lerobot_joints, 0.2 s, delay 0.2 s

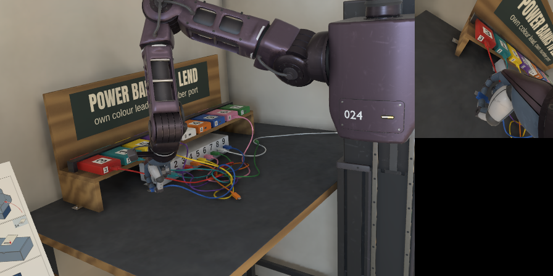R joints -30 122 -24 126 -110 64 -8, 237 -463 908, 0 0 -100, -51 -86 0, 2, tips 15 28 90, 18 47 92, 6 37 53, -8 35 47, -18 34 43. Torso joints 690. Base. Camera 940 241 1322, -76 -58 -29, -58 81 -9
{"j1.pos": -30.2, "j2.pos": 121.7, "j3.pos": -24.4, "j4.pos": 125.5, "j5.pos": -110.1, "j6.pos": 64.1, "j7.pos": -8.2, "grip.pos": 3, "thumb_x.pos": 14.9, "thumb_y.pos": 27.6, "thumb_z.pos": 90.2, "index_x.pos": 18.4, "index_y.pos": 47.3, "index_z.pos": 91.7, "middle_x.pos": 5.7, "middle_y.pos": 37.2, "middle_z.pos": 53.1, "ring_x.pos": -8.3, "ring_y.pos": 34.7, "ring_z.pos": 47.5, "little_x.pos": -18.1, "little_y.pos": 34.0, "little_z.pos": 43.3, "t1.pos": 690.3, "forward.pos": 0.0, "left.pos": 0.0, "turn_left.pos": 0.0}

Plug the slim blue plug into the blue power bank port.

{"j1.pos": -14.8, "j2.pos": 129.1, "j3.pos": -41.5, "j4.pos": 128.9, "j5.pos": -97.3, "j6.pos": 59.6, "j7.pos": -8.4, "grip.pos": 0, "thumb_x.pos": 16.8, "thumb_y.pos": 37.6, "thumb_z.pos": 86.2, "index_x.pos": 17.4, "index_y.pos": 37.3, "index_z.pos": 85.7, "middle_x.pos": 5.7, "middle_y.pos": 38.2, "middle_z.pos": 52.1, "ring_x.pos": -8.4, "ring_y.pos": 34.9, "ring_z.pos": 47.2, "little_x.pos": -18.1, "little_y.pos": 35.0, "little_z.pos": 42.3, "t1.pos": 691.6, "forward.pos": 0.0, "left.pos": 0.0, "turn_left.pos": 0.0}
